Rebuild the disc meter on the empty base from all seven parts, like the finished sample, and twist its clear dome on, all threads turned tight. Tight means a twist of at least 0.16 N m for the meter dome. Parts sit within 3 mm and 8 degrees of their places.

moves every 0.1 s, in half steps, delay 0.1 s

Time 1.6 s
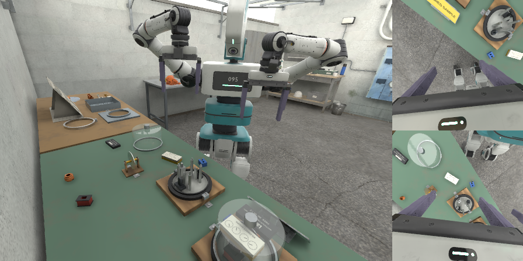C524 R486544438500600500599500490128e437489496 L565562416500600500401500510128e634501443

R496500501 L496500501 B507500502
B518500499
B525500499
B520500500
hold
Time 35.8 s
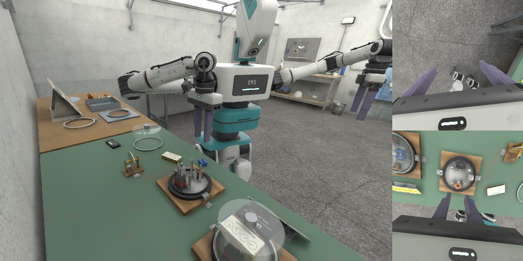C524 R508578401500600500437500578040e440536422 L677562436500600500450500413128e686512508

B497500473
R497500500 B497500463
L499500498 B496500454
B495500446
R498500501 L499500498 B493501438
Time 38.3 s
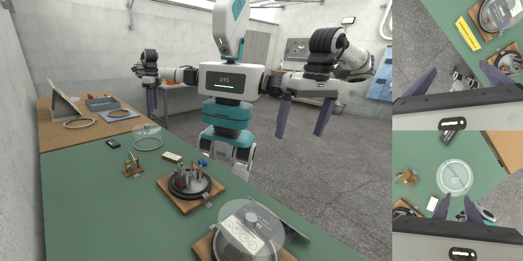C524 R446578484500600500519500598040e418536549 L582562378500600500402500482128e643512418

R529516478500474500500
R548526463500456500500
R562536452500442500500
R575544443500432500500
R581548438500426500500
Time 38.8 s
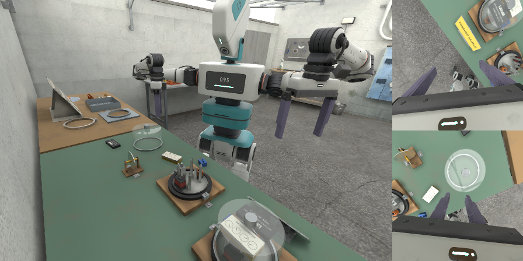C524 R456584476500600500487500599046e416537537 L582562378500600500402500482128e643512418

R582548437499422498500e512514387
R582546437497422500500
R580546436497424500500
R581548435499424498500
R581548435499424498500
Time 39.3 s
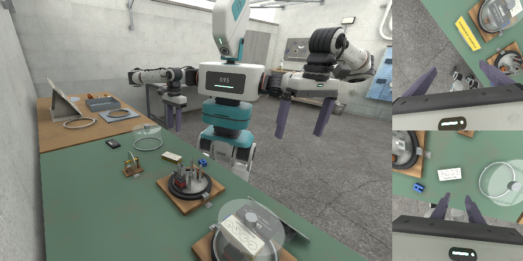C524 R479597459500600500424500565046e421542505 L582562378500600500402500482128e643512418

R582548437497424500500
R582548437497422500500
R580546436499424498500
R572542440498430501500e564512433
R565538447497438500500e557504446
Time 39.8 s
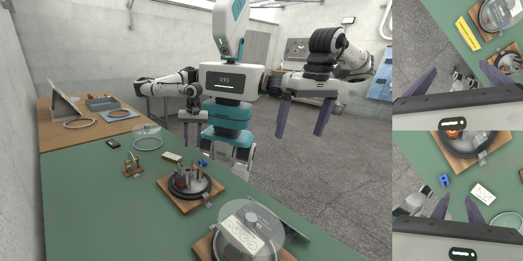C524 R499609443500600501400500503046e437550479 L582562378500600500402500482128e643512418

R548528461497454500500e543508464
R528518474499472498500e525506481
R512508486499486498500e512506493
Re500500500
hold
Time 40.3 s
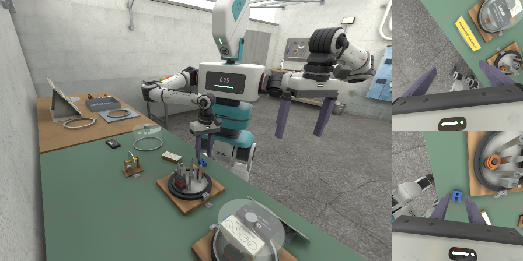C524 R513617432500600501409500459046e448551470 L582562378500600500402500482128e643512418

hold
R500512503500504500504
R501528504500506500500
R501536504
R500538500
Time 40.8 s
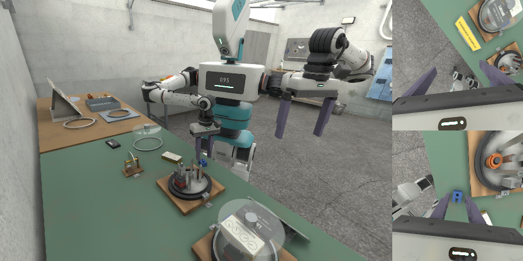C524 R513620433500600500408500460046e448553470 L582562378500600500402500482128e643512418

R500536500
R500530500500500500460
R500516500500500500460
R500504500500500500460
hold
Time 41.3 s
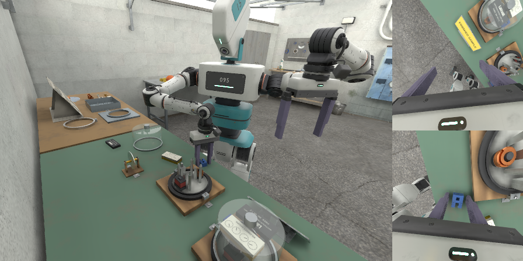C524 R513629433500600500408500461050e448557471 L582562378500600500402500482128e643512418

R500500500500500500469
hold
R500496500
R499482498
R498462497500504500500
R495436494500520500500
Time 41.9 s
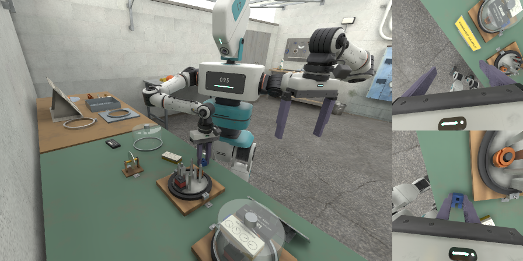C524 R513627432500600500408500461030e448556471 L582562378500600500402500482128e643512418

R490418487500536500500
R483412481500556500500
R479416476500574500500
R476426473500580500500
R476438473500580500500
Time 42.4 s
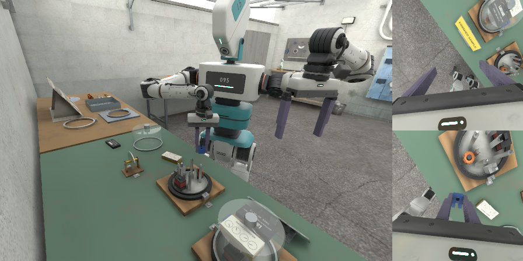C524 R510606428501600500400501503030e447547470 L582562378500600500402500482128e643512418

R476452473500582500500e500468497
R475464471500582500500
R475472471500582500500
R476478473500582500500
R476486473500582500500
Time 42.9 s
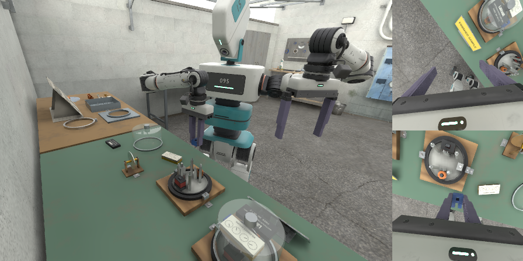C524 R503593420501600500431500573030e447540469 L582562378500600500402500482128e643513418

R478492471500582500500
R476496473500580500500
R475498471498580501500
R475500471498582501500e503494498
R476502473500582500500e505492496
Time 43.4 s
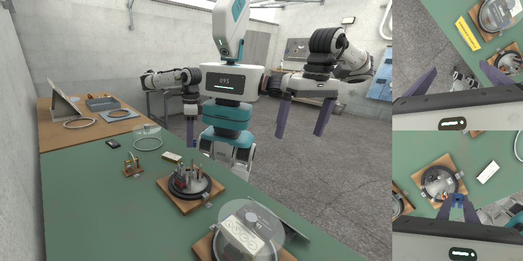C524 R496591413500600500503500600030e448539469 L582562378500600500402500482128e643513418

R476510473500582500500e506498495
R476518473500578500500
R480534477500566500500
R487548483498550501500
R493546490498528501500
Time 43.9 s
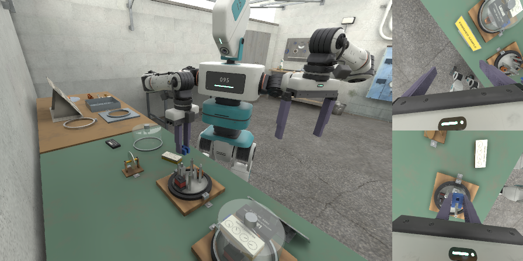C524 R490596405500600500570500572030e449540468 L582562378500600500402500482128e643512418

R498536497
R500520500
R500506500
hold
hold
R503500500
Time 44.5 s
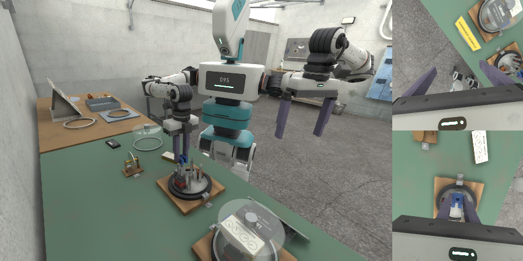C524 R489604404500600500578500562030e450545468 L582562378500600500402500482128e643512418

R504504499
R504506499
R503508500
R501510502
R500512500
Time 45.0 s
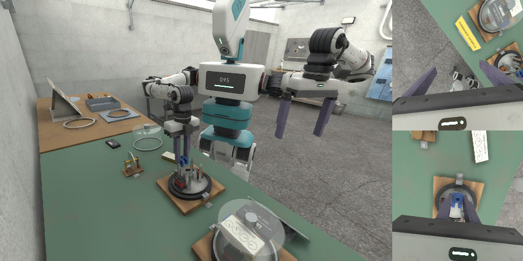C524 R490606404500600500578500563030e450545467 L582562378500600500402500482128e643512418

R500512500
R500510500
R500510500
R500510500
R500510500
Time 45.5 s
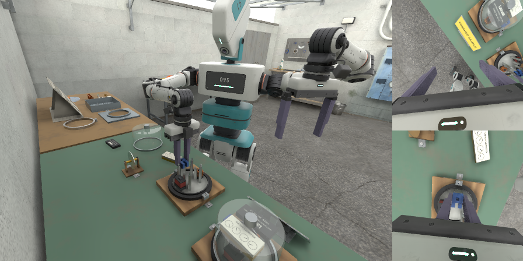C524 R490609404500600500578500563030e450547468 L582562378500600500402500482128e643512418

R500510500
R500510500
hold
hold
R500498500500500497510
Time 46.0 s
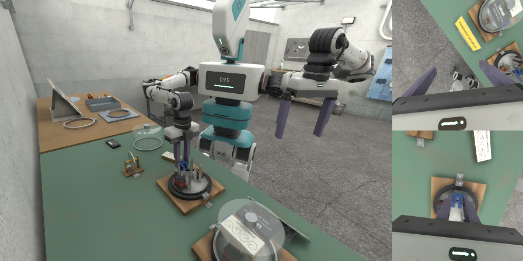C524 R490611404500600500578500563030e450548468 L582562378500600500402500482128e643512418

R500500500
R500500500500500500500
hold
hold
hold
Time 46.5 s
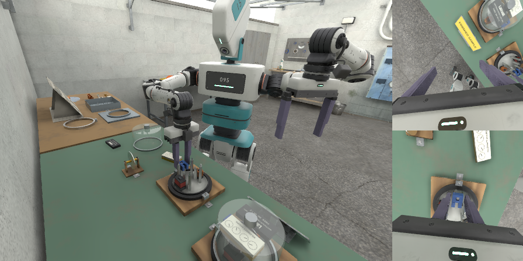C524 R490611404500600500578500563040e450548468 L582562378500600500402500482128e643512418

hold
R500490500
R500474500
R500450500e499470498
R498430501500500500496e501458494
R481426505
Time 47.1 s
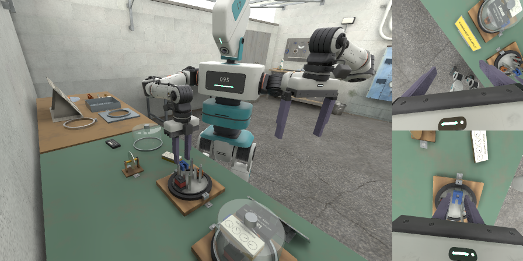C524 R490603404500600500578500563040e450545468 L582562378500600500402500482128e643512418

R450440511
R422462517500498500500
R403490522
R395510525
R393520524e451506551
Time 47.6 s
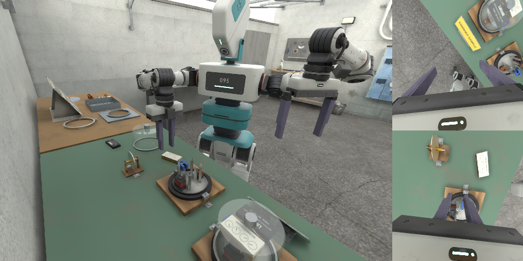C524 R471592408500600499577500563036e441539474 L582562378500600500402500482128e643513418

R393522524501498502500e458506547
R394522526e463506546
R400522524500498500500e467504543
R409518519e476506534
R430514514e484504525
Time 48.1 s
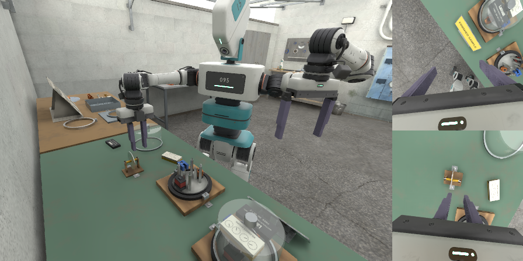C524 R442598415501600500576500565036e430541488 L582562378500600500402500482128e643512418

R453510511e491502512
R474504505
R491502502
hold
hold
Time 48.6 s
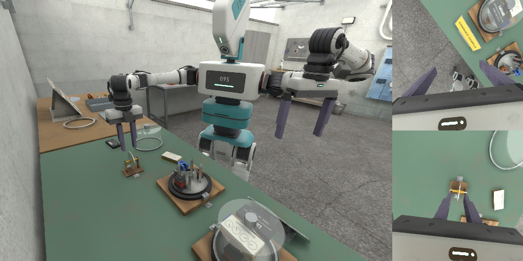C524 R433600417501600500576500565036e427542492 L582562378500600500402500482128e643512418

hold
R500500500
R500502500
R502514503500502500500
R502528506500506500500
R501536504
R501538502
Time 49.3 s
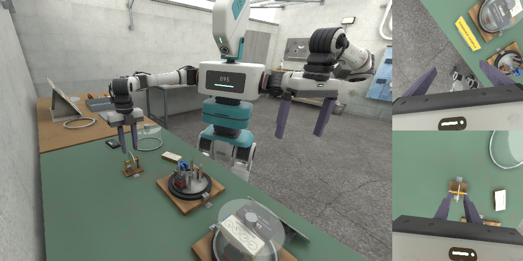C524 R433603418500600500578500563036e427544492 L582562378500600500402500482128e643512418

R502536499
R500528500500500500464
R500514500
R500504500
hold
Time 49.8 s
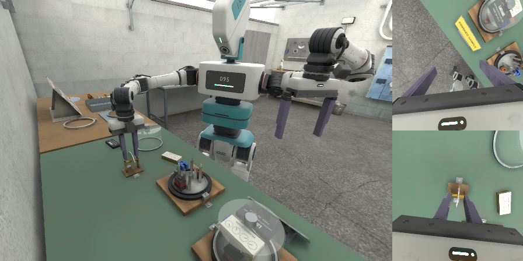C524 R434611418500600500578500562036e427547493 L582562378500600500402500482128e643512418

hold
hold
R500496500
R500482500
R500462500
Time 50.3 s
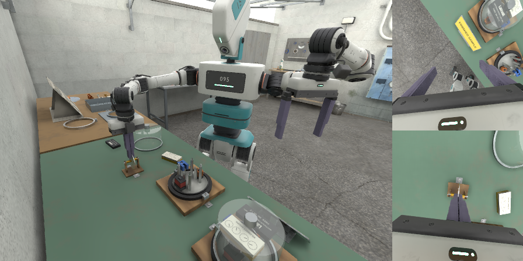C524 R434611418500600500578500562001e427547493 L582562378500600500402500482128e643512418

R500438500
R506420498
R527418489
R549424482e520460467 Le498500501
R575440473e530464454
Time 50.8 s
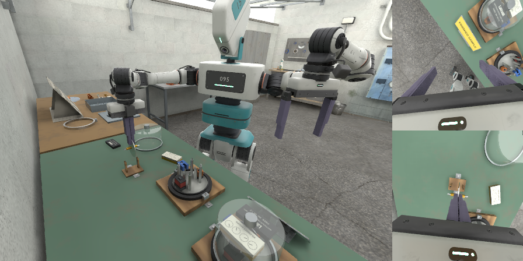C524 R437592416500600499578500562001e428540491 L582562378500600500402500482128e643512418

R592454465e540474447
R599462462e546476445
R600466463
R602472462
R602480462
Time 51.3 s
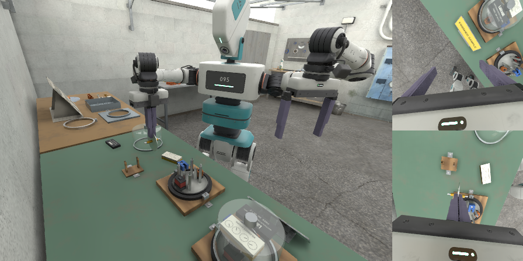C524 R463580406500600500578500562001e439532477 L582562378500600500402500482128e643511418

R604486461
R604492461
R598502463
R586514467e569496465
R560532476e547506476
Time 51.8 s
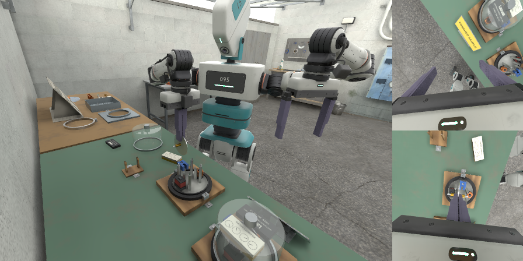C524 R491578396500600500578500563001e459530463 L582562378500600500402500482128e643511418

R535546486e521520489
R515556493e502530496
R506558498e493534500
R502550499e491524502
R500536500
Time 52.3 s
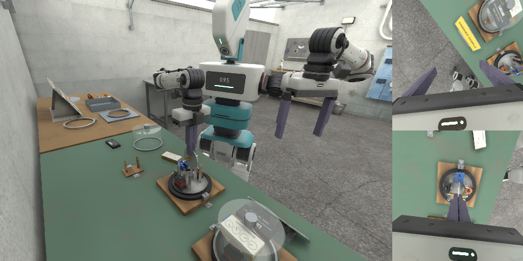C524 R498590393500600500578500562001e465535459 L582562378500600500402500482128e643512418

R500518500
hold
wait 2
R500500500
R500504500500498500500
R500508500
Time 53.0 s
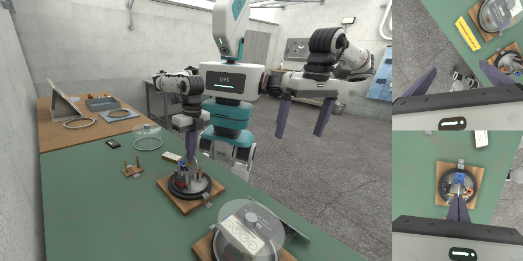C524 R498595393500600500578500562001e464538460 L582562378500600500402500482128e643512418

R500510500
R500510500
R500512500
R500512500
R500510500
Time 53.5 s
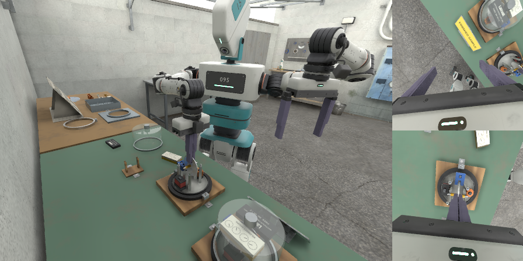C524 R498598393500600500578500563001e464539460 L582562378500600500402500482128e643512418

R500510500
R500512500
R500512500
R500510500
R500510500
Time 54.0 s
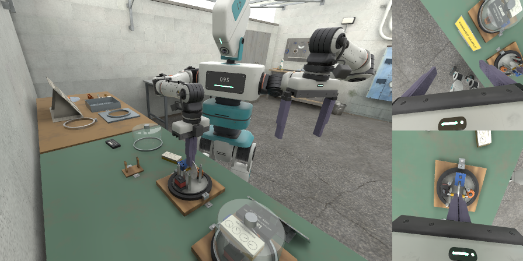C524 R498601393500600500578500563001e464541460 L582562378500600500402500482128e643512418

R500510500
R500512500
R500512500
R500508500
hold
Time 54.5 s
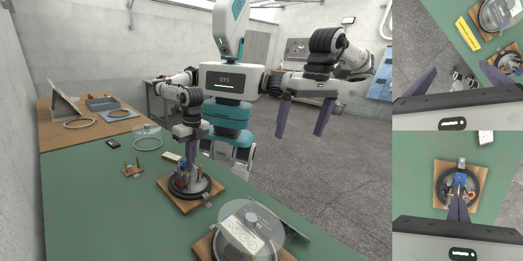C524 R498604393500600500578500563001e464543460 L582562378500600500402500482128e643512418

hold
R500500500500500500515
hold
hold
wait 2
R500488500
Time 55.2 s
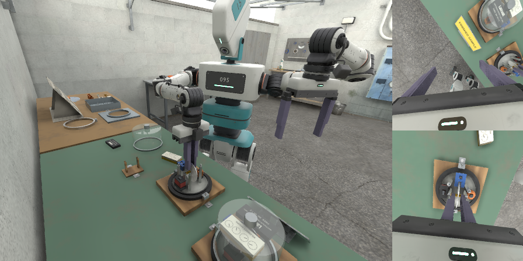C524 R498605393500600500578500563016e464543460 L582562378500600500402500482128e643512418

R500470500500500500540
R490450507500496500540
R476436518500490500540
R448450537501478502540
R423476557503466500540e417492549
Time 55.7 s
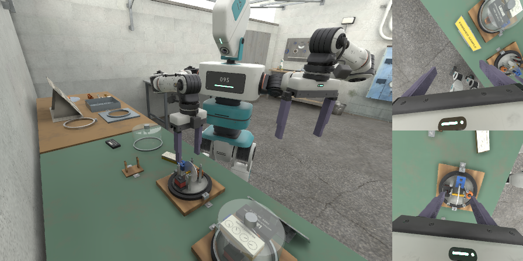C524 R496595395500600499575500566076e461538461 L582562378500600500402500482128e643512418

R408496568502460499532e403502564
R405500570502458499500e410508569
R405502570503458500500e420508574
R405502570501460502500
R405504570501460502500
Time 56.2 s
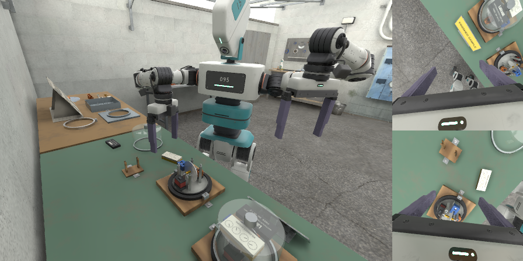C524 R469592415500600500543500590128e437538478 L582562378500600500402500482128e643512418

R407504569502460499500
R408504571502458499500
R405504570503458500500
R405506570501460502500e464496588
R405506570501460502500
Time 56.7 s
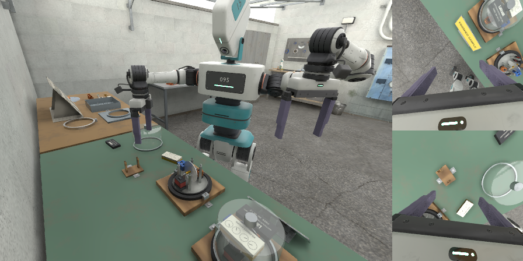C524 R443593434501600500504500600128e422541502 L582562378500600500402500482128e643512418

R407504569501458502500
R407504569503458500500
R405504570502458499500
R405506570500458500500
R407510569501458502500
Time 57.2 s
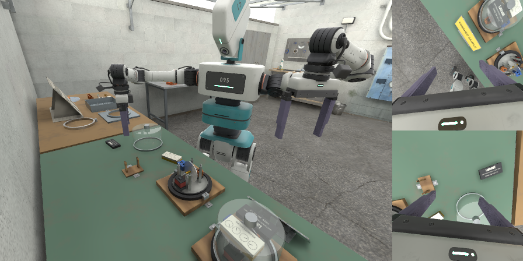C524 R419594452501600500469500595128e416541526 L582562378500600500402500482128e643512418

R408514568501460502500
R413532564501462502500
R419554559500464500500
R434570548500470500500
R451578535500478503500e503504523
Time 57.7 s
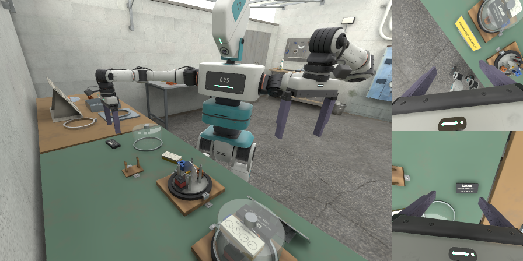C524 R393604472501600500434501575128e417542541 L582562378500600500402500482128e643512418

R468570524500486503500
R481548515500492503500
R490528507500496500500
R497510502500498500500
R500502500
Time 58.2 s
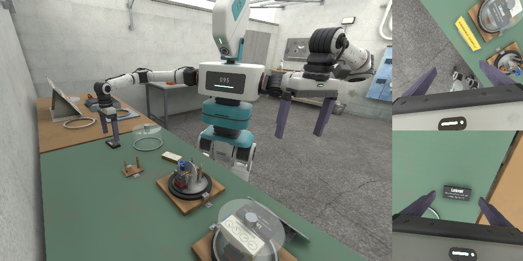C524 R386617477500600500427500568128e417544545 L582562378500600500402500482128e643512418

hold
hold
R502508499
R504520499
R504532499
R503538500
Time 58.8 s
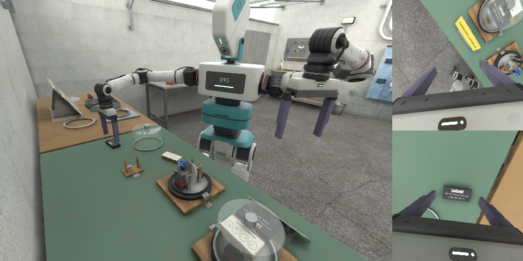C524 R387620477500600500427500568128e417544545 L582562378500600500402500482128e643512418

R500538500
R500532500500500500460
R500520500500500500460
R500508500500500500460
hold
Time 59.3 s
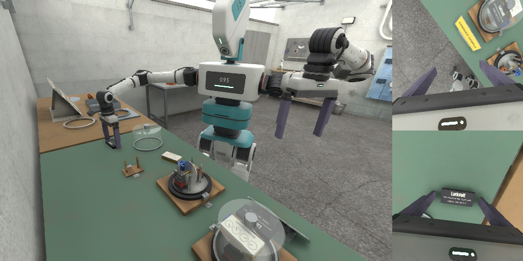C524 R387628477500600500427500568128e417546544 L582562378500600500402500482128e643512418

R500500500500500500460
R500500500500500500460
R500500500500500500490
R500488500500500500490
R502470499500500500490
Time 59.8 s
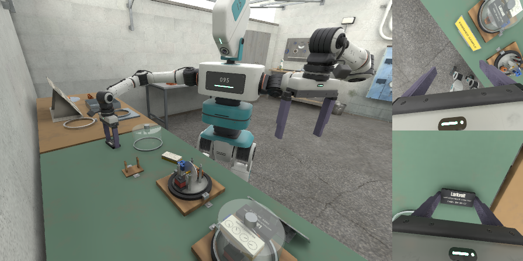C524 R387629477500600501427500568095e417546544 L582562378500600500402500482128e643512418

R506444495
R512420493
R525404483500502500500
R539400472
R556410462
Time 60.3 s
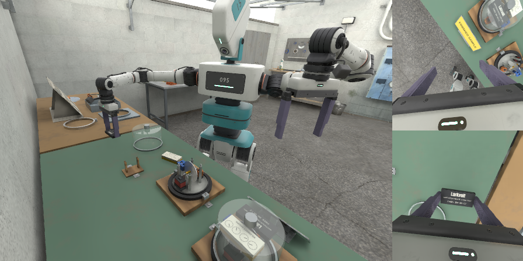C524 R391609474500600500428500569095e417543545 L582562378500600500402500482128e643512418

R572426452502502499500e494486466
R585452443502504499500e495488454
R594476435e496494445
R598492434499504498500
R598496434
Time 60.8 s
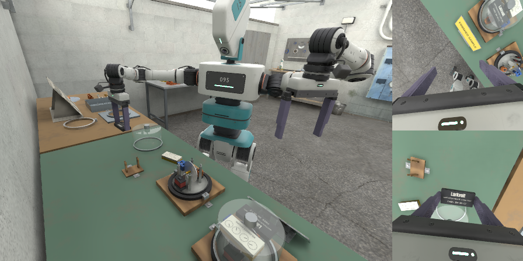C524 R414594459500600501429499570095e416540534 L582562378500600500402500482128e643512418

R598496434499502498500
R600496433500504500500
R600494433500504500500
R597494433e521492413
R597494433499504498500
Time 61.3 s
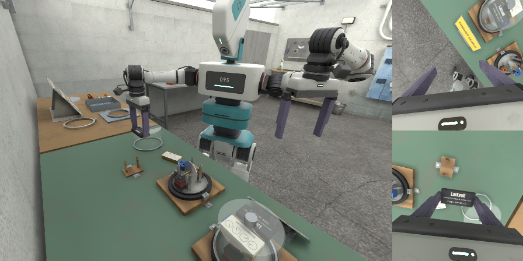C524 R441593440499600501431499573095e419541512 L582562378500600500402500482128e643512418

R598494434
R598496434499504498500
R597500433
R597502433499502498500
R598506434498504501500e565494420
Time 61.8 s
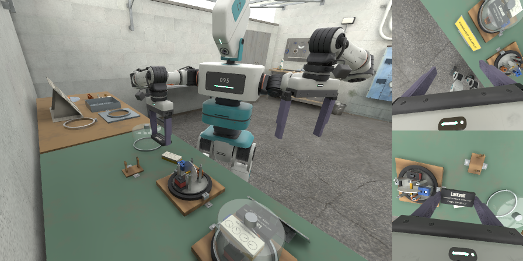C524 R466592424500600501434499575095e430540487 L582562378500600500402500482128e643512418

R598508434498504501500e571494425
R598512434e579498429
R592514437499502498500e581500438
R586512441497504500500e582496449
R567510453
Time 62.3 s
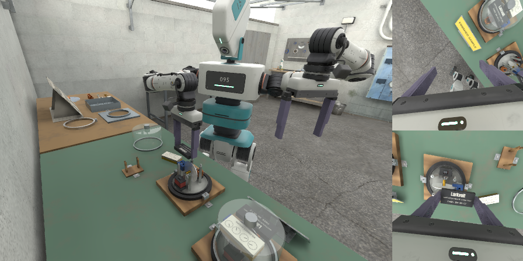C524 R495595404500600501436499577095e451539466 L582562378500600500402500482128e643512418

R546506467
R524504482
R508502494
hold
hold
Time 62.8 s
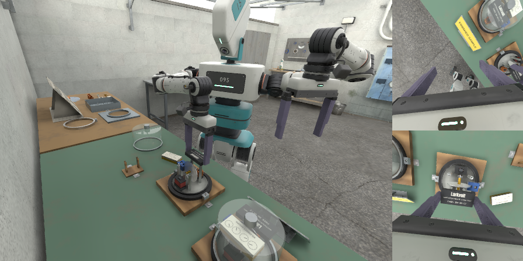C524 R504596398500600500437500577095e463539460 L582562378500600500402500482128e643512418

hold
R500502500
R500504500
R500508500
R500510500
R500510500
